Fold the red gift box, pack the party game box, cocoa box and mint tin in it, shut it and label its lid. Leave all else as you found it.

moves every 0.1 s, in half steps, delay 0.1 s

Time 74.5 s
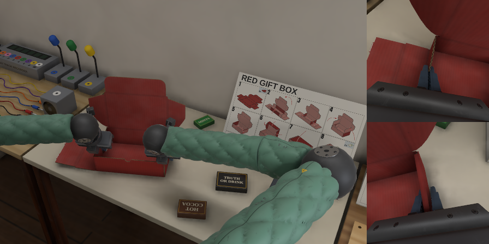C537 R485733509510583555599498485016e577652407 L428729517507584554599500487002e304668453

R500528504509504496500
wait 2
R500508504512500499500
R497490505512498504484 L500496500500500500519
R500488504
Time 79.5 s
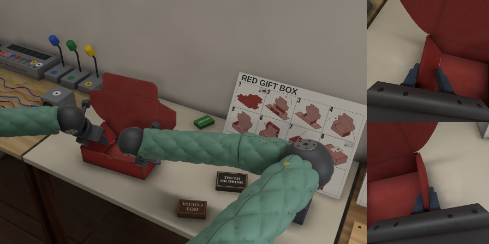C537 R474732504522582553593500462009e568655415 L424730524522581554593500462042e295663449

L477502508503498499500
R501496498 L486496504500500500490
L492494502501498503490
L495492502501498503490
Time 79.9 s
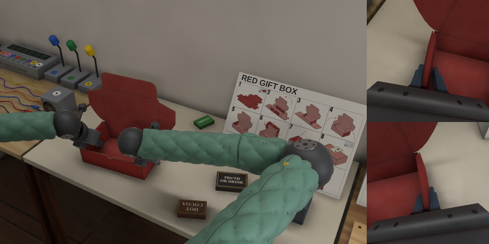C537 R474732504522581554593500463009e569655415 L421730525523581554593498462020e293664448

L496492500503498504490
L497494501503498504491
L498496499501500503493
L501496498499500502494
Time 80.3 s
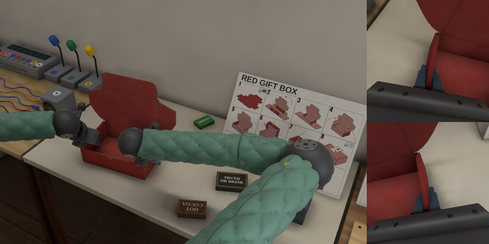C537 R474732504522581554593500462009e569654415 L421730526523581555593499463009e293663448

L501496498499500502495
L501494498500498500495
hold
hold
R499500497500502496507 L499506497500496504507e519500510
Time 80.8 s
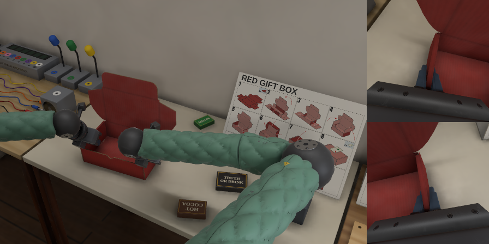C537 R474732504522581554593500462009e569654415 L421730526522581555593500463009e293663448

R499502497499504493500 L498518499502494508500
R499510497 L498530499
R501516498501504494500 L498544499503496504507
R500516500 L499540497501496503507
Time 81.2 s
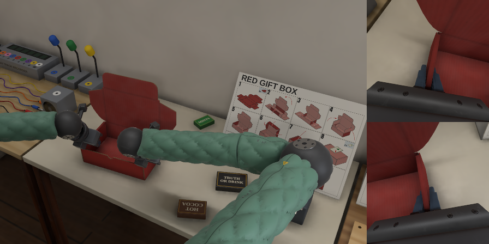C537 R474732504523582553592498462010e568655416 L421732526520581555593502463011e294663449

R500516500503502495510 L498534499503496504510
R500516500503502495506 L500530500506496501505
L501528503509496500500
hold
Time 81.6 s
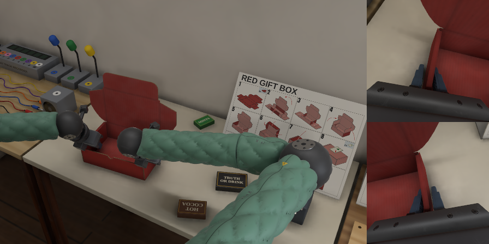C537 R474732504523582552592498462020e568655416 L420733525519583553593502464021e296663449

hold
hold
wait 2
R497496501505500498504 L502502501509498496504
R496478498508498502500 L503476499506500492500e491502495
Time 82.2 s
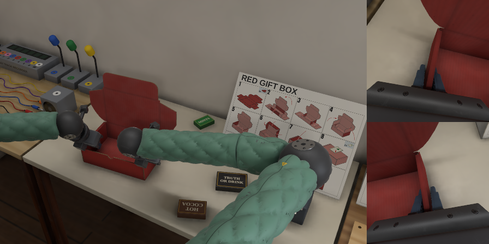C537 R474732504523583552593498462016e568655416 L420733525519583552593502463017e295663449

R492452482 L496450482e476484489
R485428460 L487426461507500495500e469470486
R481416447 L482416445
R489426449502504501513 L480420453506502497500
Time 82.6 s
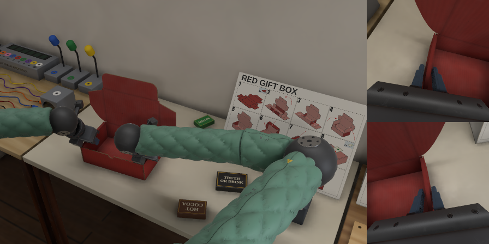C537 R472723500522581554593500463020e570651414 L419723521522581554593500463020e291660447

R530444461494524511500e519482481 L490430488519514481500
R573464473487546520513e538490463 L496438525536528463503
R603482480484556526500 L496444546548536453500
R614496477483560527512 L495442547554542454503
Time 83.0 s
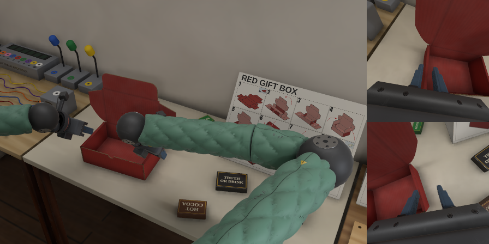C537 R480713492525586545583506444046e575646409 L417709520542566563587492451023e280659441

R620504476483560527500 L493442544557546458500
R618502475483560527513 L490434540556550459500
R615502475484558526500 L484432534552554467500
R605500477485554524513 L481428526548558474505
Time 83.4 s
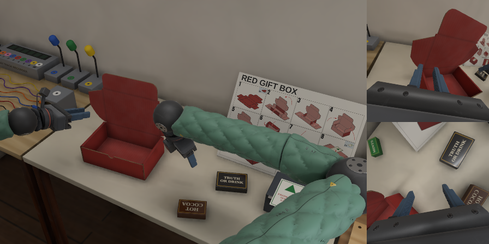C537 R507713486521595522545511412071e590650390 L415695530580520557559495419026e267668429

R594502480486548522500e531508451 L481432526537556481500e521424529
R585502482487544520500 L483442527526556489500e539434541
R579500483488542518512 L486452526518556496500e555456550
R576510484488544518500 L488456530509560500500
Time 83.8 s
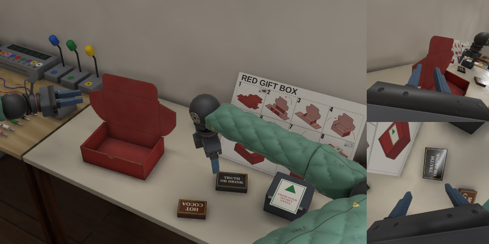C537 R523714483512599510517507402093e596651381 L412684535596504528528508404031e269657432

R575520483487546520500 L488460535501564503500
R560524485491538518500 L496462537492566502505
R532512492494520511500 L507462533484568500500
L515466524483558502500
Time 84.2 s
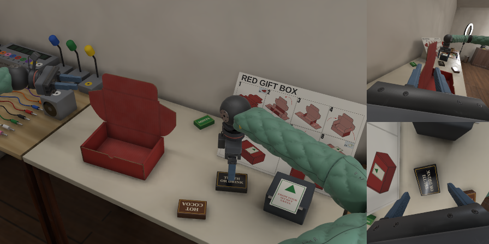C537 R537718480500600500488500401096e600653371 L411677543599504484484507402036e285647445

L510480510488534501500e606524552
R496494495501500498500 L501490498
R496492495
L496492495501500498500
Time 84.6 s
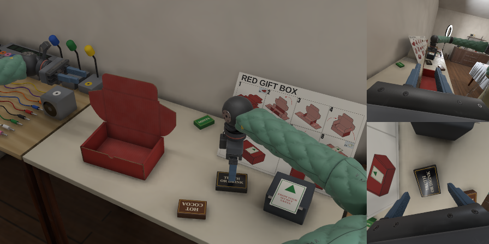C537 R537718480500600500487500401096e601654370 L412673545593503463463500407036e302648453

hold
hold
hold
hold
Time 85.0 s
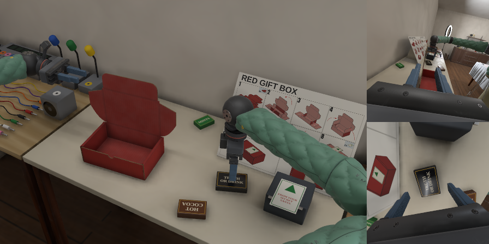C537 R537718480500600500487500401096e601654370 L413674545593503463463500407036e303648454

L497496496
hold
R497498496
R499520497
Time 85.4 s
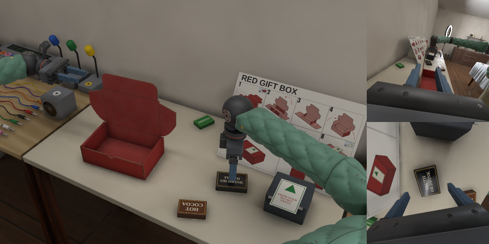C537 R537718480500600500487500401096e601654370 L413673545593503463463500407036e303648454

R499550497500500500490
R499568497
R497568496e491522518
R497550496
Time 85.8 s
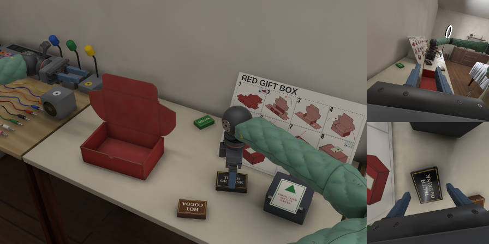C537 R537730480500600499487499401086e600657371 L413674545593503463463500407036e303648454

R496530498
R498510499
R498500499
hold
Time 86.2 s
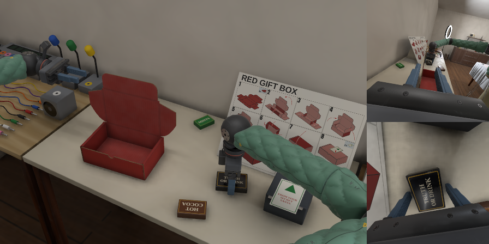C537 R537735480500600500487500401086e600659371 L413674545593503463463500407036e303648454

R498496499503500499481
hold
R497496496500500500500
hold
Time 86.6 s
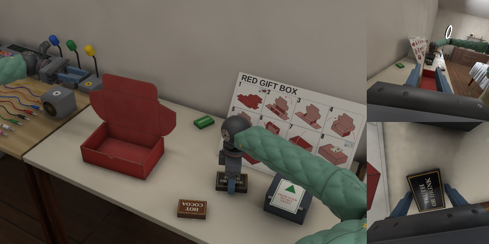C537 R537735480500600501487501401071e600659371 L413674545593503463463500407036e303648454

hold
R498484499
R498466499
R498438499
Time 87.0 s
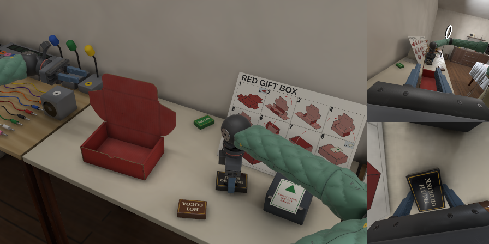C537 R537732480500600500487500401070e600658371 L413674545593503463463500407036e303648454

R498416499
R498400499
R499404497e496470512
R499432497
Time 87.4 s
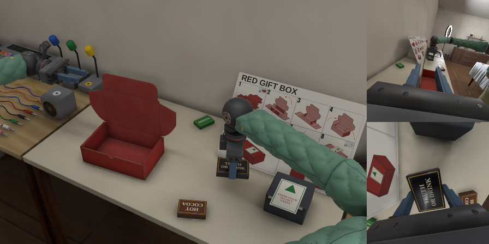C537 R537717480500600500487500401070e601654370 L413673545593503463463500407036e303648454

R498468499
hold
hold
hold
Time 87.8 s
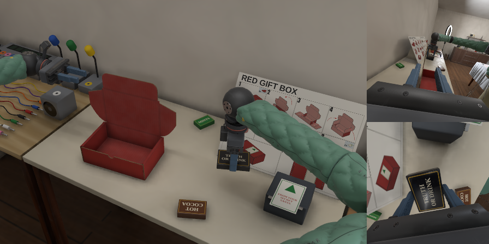C537 R537711480500600500487500401070e601651370 L413674545593503463463500407036e303648454

hold
R451494508500480500500
R403492521500462500500
R374494528501452498500
